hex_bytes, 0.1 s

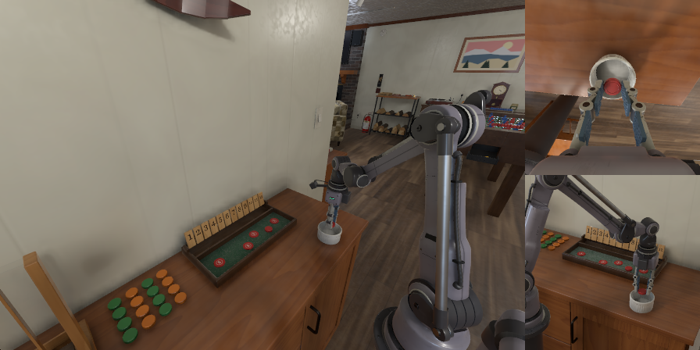R 262 517 679, 0 100 1, 60 -1 80, 30. Camera 599, 0 43 90, 100 0 0

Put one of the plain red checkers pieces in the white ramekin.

8067FF870800800800FFE
